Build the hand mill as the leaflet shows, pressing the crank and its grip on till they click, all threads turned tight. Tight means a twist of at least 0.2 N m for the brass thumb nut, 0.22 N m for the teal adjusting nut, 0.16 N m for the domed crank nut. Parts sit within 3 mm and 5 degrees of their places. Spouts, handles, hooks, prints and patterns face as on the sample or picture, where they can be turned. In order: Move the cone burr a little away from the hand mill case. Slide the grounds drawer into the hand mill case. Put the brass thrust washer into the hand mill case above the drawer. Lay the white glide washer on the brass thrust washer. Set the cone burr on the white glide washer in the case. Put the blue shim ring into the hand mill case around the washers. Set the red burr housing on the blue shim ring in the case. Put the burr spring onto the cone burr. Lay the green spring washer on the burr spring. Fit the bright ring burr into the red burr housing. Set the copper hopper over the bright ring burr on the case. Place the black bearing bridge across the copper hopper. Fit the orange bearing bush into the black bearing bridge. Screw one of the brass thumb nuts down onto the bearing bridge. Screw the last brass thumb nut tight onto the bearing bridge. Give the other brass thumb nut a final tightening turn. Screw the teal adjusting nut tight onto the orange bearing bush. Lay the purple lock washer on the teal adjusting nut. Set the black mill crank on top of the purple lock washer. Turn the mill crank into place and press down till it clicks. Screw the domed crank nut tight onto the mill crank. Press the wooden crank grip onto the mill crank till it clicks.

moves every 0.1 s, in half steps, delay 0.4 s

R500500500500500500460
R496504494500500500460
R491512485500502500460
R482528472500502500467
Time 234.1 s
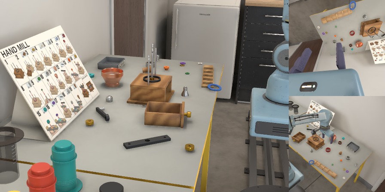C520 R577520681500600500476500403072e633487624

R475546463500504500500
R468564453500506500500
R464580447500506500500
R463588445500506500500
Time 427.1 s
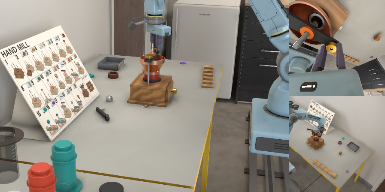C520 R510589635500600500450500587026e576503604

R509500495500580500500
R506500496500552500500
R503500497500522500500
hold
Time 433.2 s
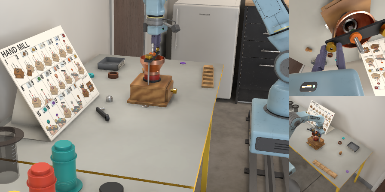C520 R510589629500600499451499413026e582503616

R501502513500612500500e489502484
R503502512501612498500e491502481
R505500513501610498500
R509500510500610500500
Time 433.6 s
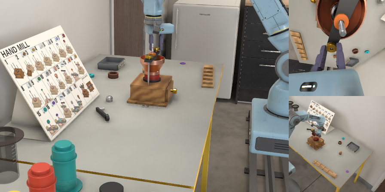C520 R508589632500600500402500478026e579503611

R509500508500612500500
R510500507500610500500
R511500505500610500500
R513500501500610500500
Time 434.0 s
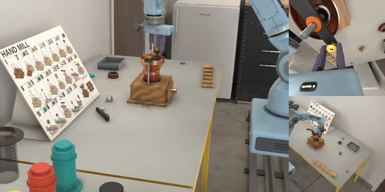C520 R509589634500600500419500558026e577503607

R513500499500610500500
R512500499500600500500e498498479
R508500497500584500500e498498484
R505500498500556500500
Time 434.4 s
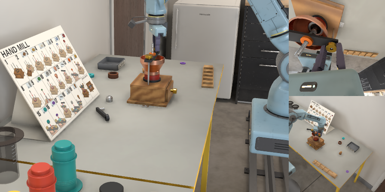C520 R511589635500600500488500599026e576503602

R503500499500524500500
hold
R500500500
hold
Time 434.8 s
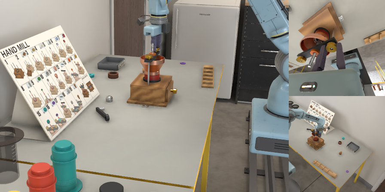C520 R513589635500600500554500584026e575502597

R500500500500500500511
hold
hold
hold
R499500502500486500500
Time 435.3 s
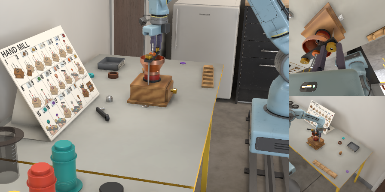C520 R513589635500600500558500581026e575502596

R499500508500458500500
R495500511500430500500
R489500506500408500500
R484500502500394500500
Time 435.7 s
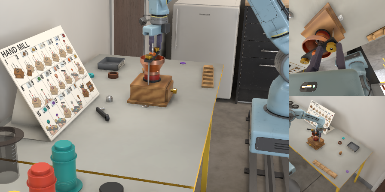C520 R513589635500600500558500582037e575502596

R485500500501390498500
R485500495501388498500
R486500492498390499500
R487500490498390499500
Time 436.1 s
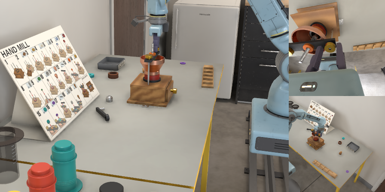C520 R512589636500600500504500600037e575503600

R490502489500390500500
R493502486500390500500e508502526
R496500485500388500500
R500498485500388500500
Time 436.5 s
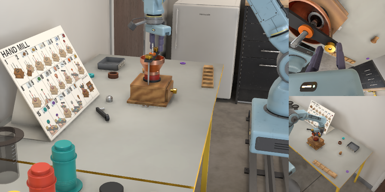C520 R508589635500600500429500570037e576503605

R504500482500388500500
R506500485500390500500
R508500486500390500500
R511500490500390500500
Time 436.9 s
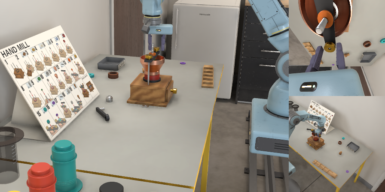C520 R507589632500600500400500494037e577504610

R513500490500388500500
R514500493500390500500
R517500496500390500500e518498528
R517500501500390500500
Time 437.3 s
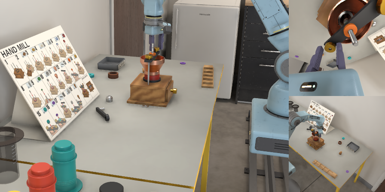C520 R509589629500600500437500423037e580503614

R515500506500392500500
R513500506500394500500
R513500510500394500500
R510500511498396499500
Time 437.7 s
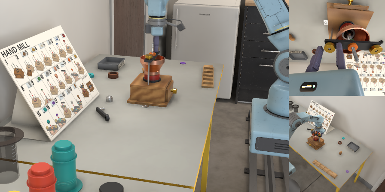C520 R512589628500600500515500401037e584502618

R507500514498396499500
R504500515500398500500
R499500513499414502500
R494502508499436502483e501514529
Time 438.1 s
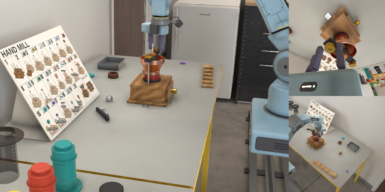C520 R515589630500600500581500441037e587502624

R494500504500466500500
hold
hold
hold
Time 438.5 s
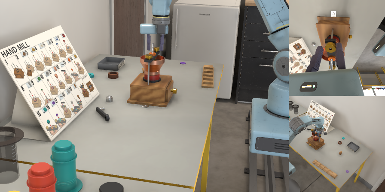C520 R515589632500600500600500507037e589504630

hold
R501500498500508500500
R500500496500532500490
R499500493500560500500
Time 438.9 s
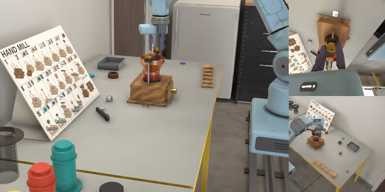C520 R514589633500600500599500516026e589506632

R498500490500586500500
R496500489500600500500
R493500490500604500500
R491500492501604498500
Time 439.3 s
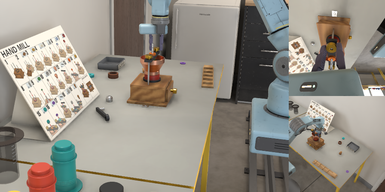C520 R514589632500600500600500500026e589505631

R490500493501606498500
R487500494500610500500e485500478
R487500499500612500500
R487500501500612500500
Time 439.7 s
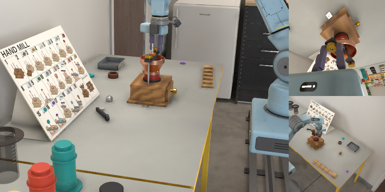C520 R514589630500600500574500433026e587503625

R488500503500610500500
R489500506501608498500
R490500509501610498500
R491500511503612499500
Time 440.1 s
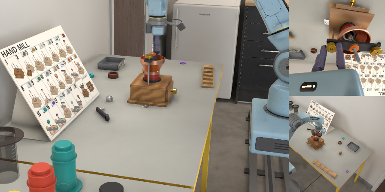C520 R511589629500600500500500400026e584503619

R493500512503612499500
R496500514500606500500e490502487
R499500513500590500500e493502490
R500500511500576500500e493500490
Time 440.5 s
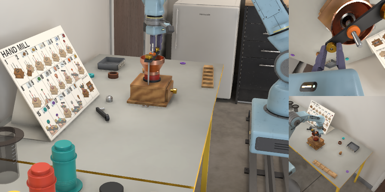C520 R509589630500600499427500432026e581503614

R500500509501566498500e494500489
R503500508501560498500e496500489
R503500508500558500500
R503500508500558500500
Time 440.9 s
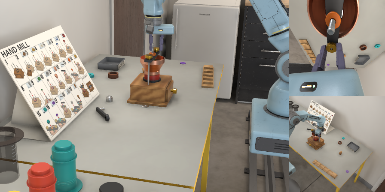C520 R508589632500600500400500499026e578503611

R506500507501558498500
R504500506501554498500
R503500503500536500500
hold
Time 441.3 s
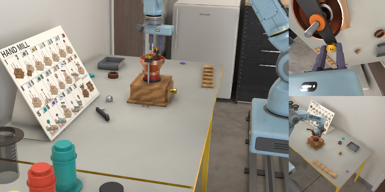C520 R508589633500600500409500542026e577503608

hold
R502500501500516500500
R504500502500532500500
R504500502500538500500
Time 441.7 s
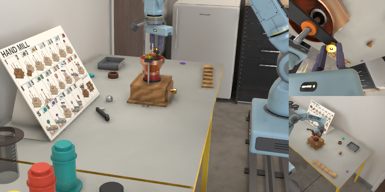C520 R509589635500600500427500568025e576503606

R504500502500538500500
R501500503500524500500
hold
hold
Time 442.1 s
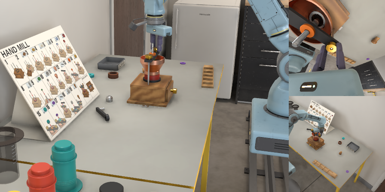C520 R510589635500600500439500579025e576503605

R501500503502518501500
R503498503502534501500
R504500502500542500500
R504500502500538500500
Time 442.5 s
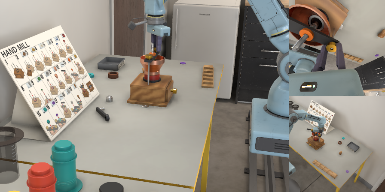C520 R510589635500600500450500587024e576503604

R502500501500526500500
hold
hold
R499498502500502500511
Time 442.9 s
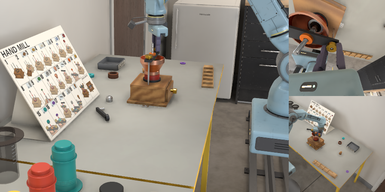C520 R511589635500600500471500596024e576503603

hold
hold
hold
hold
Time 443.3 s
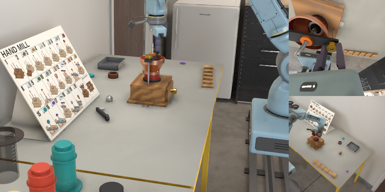C520 R511589635500600500477500597024e576503602

R499490502
R500476504
R500454504500498500500
R498440499500490500500
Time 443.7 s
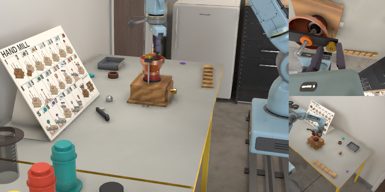C520 R511589635500600500478500598035e576503602

R496442489500472500500
R494452478500452500500
R494462469500442500500
R493470462500440500500
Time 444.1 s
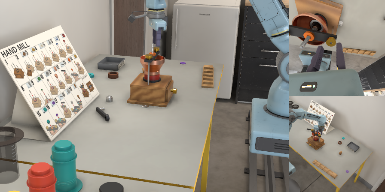C520 R511582636500600500477500597035e577502602

R491482457500440500500
R490488452500440500500
R490496452500440500500
R490502452500440500500
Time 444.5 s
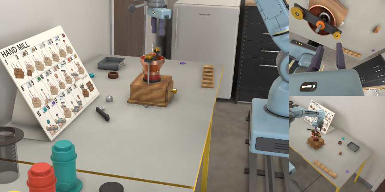C520 R510572631500600500444500583035e581499601

R490508452500440500500
R490512454500440500500e497502503
R487518455500440500500
R488522458500440500500
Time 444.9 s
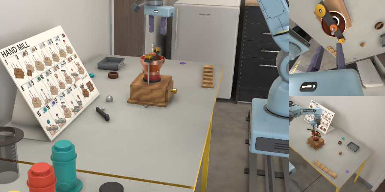C520 R508570621500600500413500550035e583498599

R487526459500440500500
R485528465500440500500
R484532471500444500500
R484534476500448500500
